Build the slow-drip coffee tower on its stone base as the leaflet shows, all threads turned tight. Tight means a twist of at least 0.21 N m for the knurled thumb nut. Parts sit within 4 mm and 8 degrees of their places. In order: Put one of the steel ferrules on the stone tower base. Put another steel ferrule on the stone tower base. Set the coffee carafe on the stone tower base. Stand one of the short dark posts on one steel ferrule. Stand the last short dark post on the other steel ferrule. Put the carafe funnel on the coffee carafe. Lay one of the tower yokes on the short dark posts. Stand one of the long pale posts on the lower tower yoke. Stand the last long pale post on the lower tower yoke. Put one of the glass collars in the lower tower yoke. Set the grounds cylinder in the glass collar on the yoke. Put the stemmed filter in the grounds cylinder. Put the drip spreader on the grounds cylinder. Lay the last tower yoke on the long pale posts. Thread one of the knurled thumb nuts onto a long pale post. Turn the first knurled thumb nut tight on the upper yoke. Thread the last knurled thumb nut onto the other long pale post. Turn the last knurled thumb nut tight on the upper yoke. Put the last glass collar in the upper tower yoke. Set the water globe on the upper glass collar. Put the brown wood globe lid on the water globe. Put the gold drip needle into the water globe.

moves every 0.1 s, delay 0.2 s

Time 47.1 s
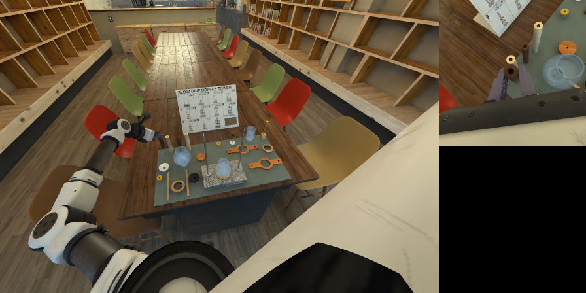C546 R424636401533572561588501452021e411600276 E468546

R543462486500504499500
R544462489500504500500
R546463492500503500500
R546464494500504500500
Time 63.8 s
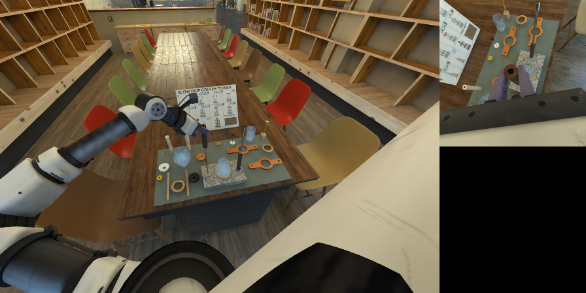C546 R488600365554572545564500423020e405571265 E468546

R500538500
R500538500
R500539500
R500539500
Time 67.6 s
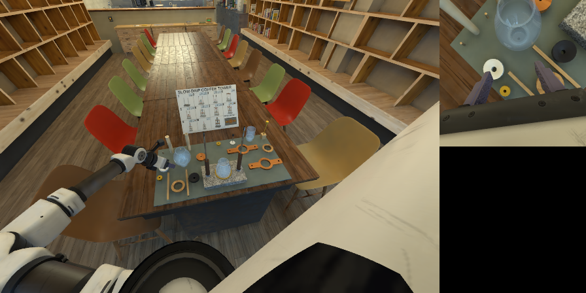C546 R432660371518587546593499464076e403586256 E468546

R483522523496492501500
R492513516498495501500
R498505508
hold
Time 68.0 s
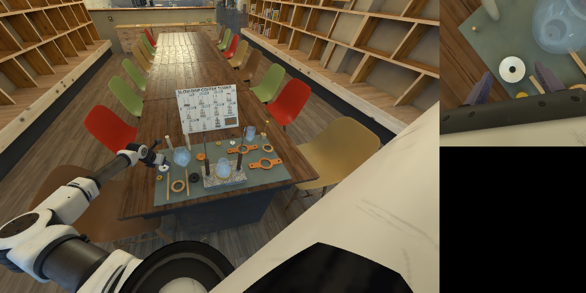C546 R422670381510590541598499478076e406590269 E468546

hold
R500510500
R499521501
R500524501
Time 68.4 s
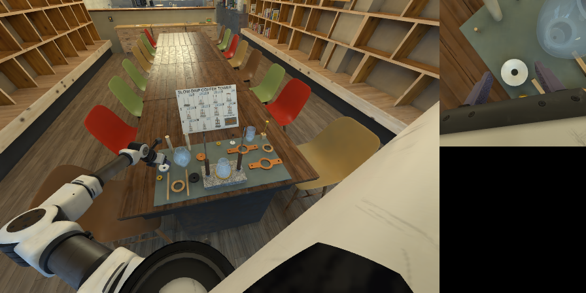C546 R422671382509590542598500479076e407591271 E468546

R500519500
R500511499
hold
hold
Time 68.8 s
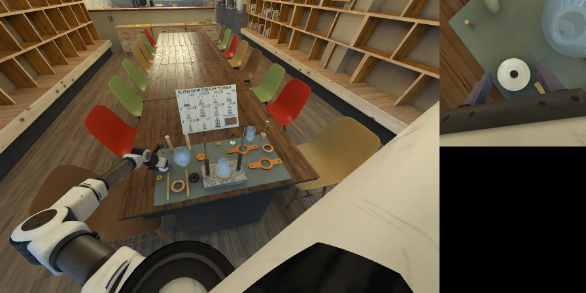C546 R422680382509590542598499479076e408595272 E468546

R500500500500500500460
R500500500500500500460
R500500500500500500460
R500500500500500500460
R500500500500500500460
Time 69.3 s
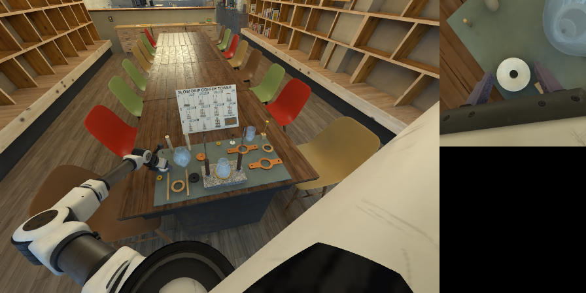C546 R422680382509590542598500479066e409596272 E468546

R500500500500500500490
R500498500500500500490
R501490499500500500490
R503479496
R510471487
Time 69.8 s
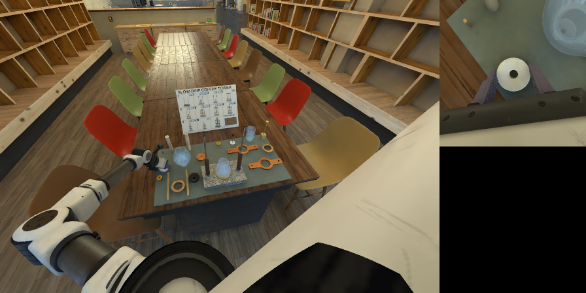C546 R422680382509590542598500479056e409596272 E468546

R518468476
R524467468
R528467464
R532468464
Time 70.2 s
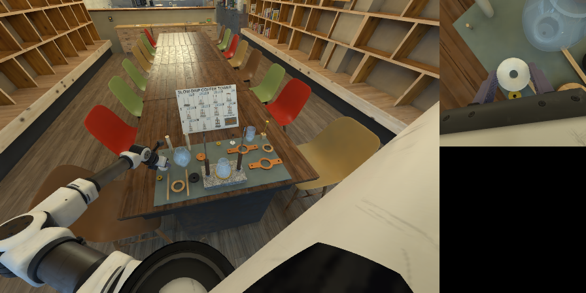C546 R427668375509590542598500479056e406589267 E468546

R536470466
R540473470
R545475474
R548478478
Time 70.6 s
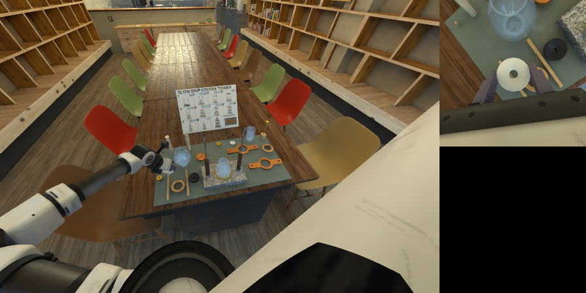C546 R440655361509590542598500479056e403578256 E468546

R551480481
R552482484
R554483487
R555486491
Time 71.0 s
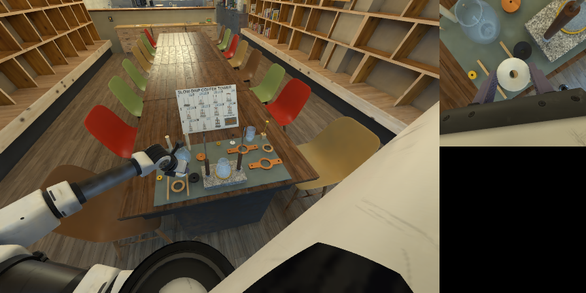C546 R460647352509590542598500479056e403573255 E468546

R556489496
R555493503
R553497511
R547504522e526506557
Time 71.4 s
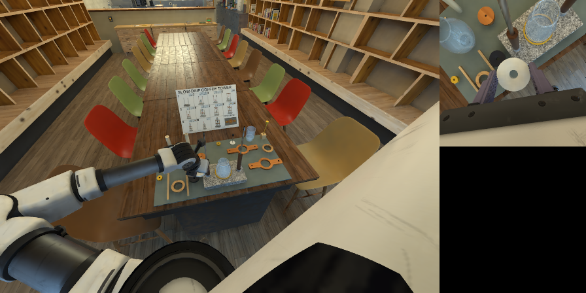C546 R483641349509590542598500479056e406571267 E468546

R540510530e528508553
R527512530
R516511525
R506506514
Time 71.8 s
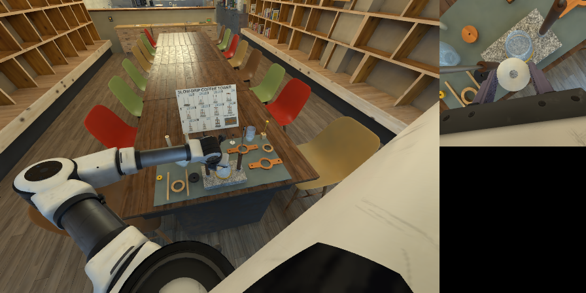C546 R501644358509591541598500479056e415573290 E468546

R502502505
hold
hold
R504501508
R508503515
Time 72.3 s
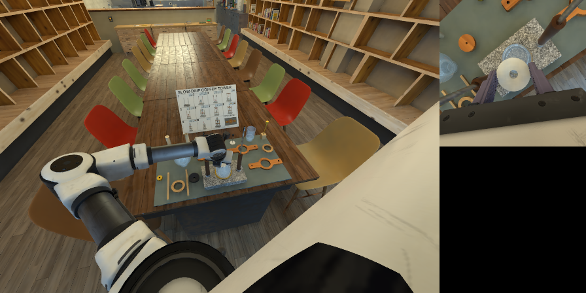C546 R504646363509590542598500479056e420576297 E468546

R509506518
R508507515
R505507509
R502506504
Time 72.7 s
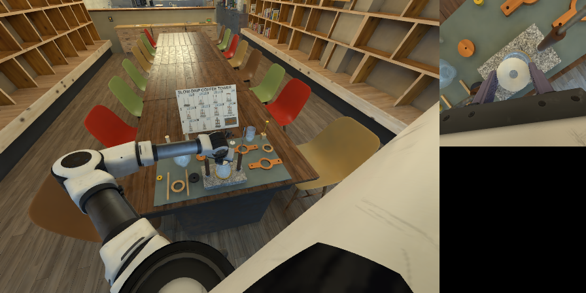C546 R506647368509591541598500479056e422577300 E468546

R500506501
R500505500
R500506499
R500506499
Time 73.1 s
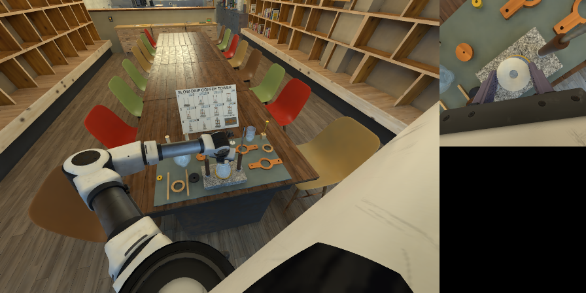C546 R508650370509590542598500479056e424579302 E468546

R500504500
hold
hold
R500501500500501500513
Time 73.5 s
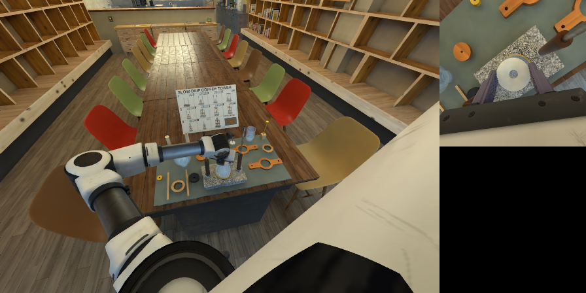C546 R508652370509590542598500479056e424581303 E468546

hold
R500501500500500500500
hold
hold
hold
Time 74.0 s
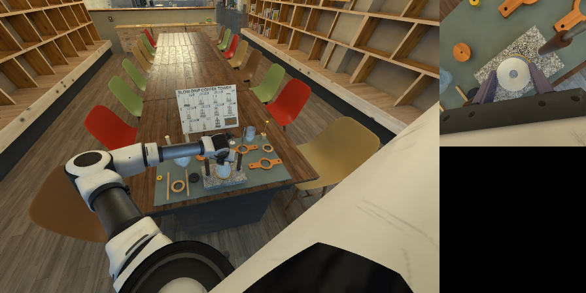C546 R508652370510590542598500478059e424581302 E468546

R500495500
R501486499
R507481494500500500533
R518484487
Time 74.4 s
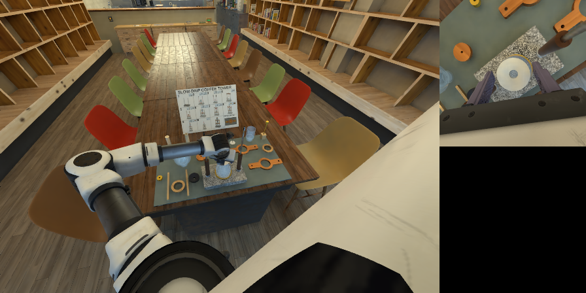C546 R508651370509590542598500479069e424580302 E468546

R530490479
R540494472
R546499471499502501500e526498526
R550505474496504501500
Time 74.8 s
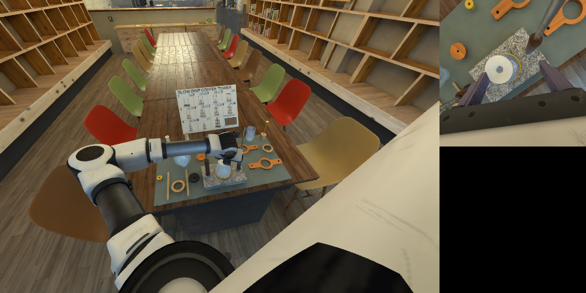C546 R516645364509590542598500479098e426578305 E468546

R551511484493507502500
R552516494491509502500
R550520504491511503500
R548524512490512504500
